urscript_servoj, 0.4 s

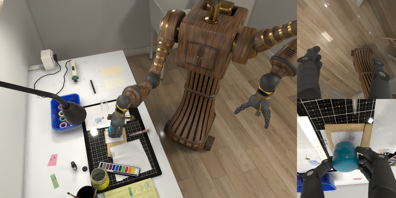R joints 39 0 76 -14 -100 -47, 699 -290 55, 24 -24 -94, 73 68 2, 55, tips 0 -39 145, 23 31 147, 0 34 147, -23 26 146. L joints -11 140 121 130 -56 114, 435 371 272, 0 0 -100, 0 -100 0, 126, tips 0 76 145, 23 -74 147, 0 -74 147, -23 -74 147. Torso joints 655. Camera 1333 265 1186, -61 -32 -73, -46 89 0
servoj([0.6773, -0.0030, 1.3329, -0.2441, -1.7508, -0.8219]) # right
rq_move(143) # right
set_thumb([0.000, -0.039, 0.145]) # right
set_index([0.023, 0.031, 0.147]) # right
set_middle([0.000, 0.034, 0.147]) # right
set_ring([-0.023, 0.026, 0.146]) # right
servoj([-0.2000, 2.4388, 2.1176, 2.2723, -0.9778, 1.9914]) # left
rq_move(0) # left
set_thumb([0.000, 0.076, 0.145]) # left
set_index([0.023, -0.074, 0.147]) # left
set_middle([0.000, -0.074, 0.147]) # left
set_ring([-0.023, -0.074, 0.147]) # left
set_torso([0.655])

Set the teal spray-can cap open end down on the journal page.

servoj([0.6638, -0.0022, 1.3078, -0.2351, -1.7185, -0.8106]) # right
rq_move(172) # right
set_thumb([0.000, -0.029, 0.144]) # right
set_index([0.023, 0.025, 0.146]) # right
set_middle([0.000, 0.025, 0.145]) # right
set_ring([-0.023, 0.025, 0.146]) # right
servoj([-0.2014, 2.4427, 2.1176, 2.2758, -0.9752, 1.9890]) # left
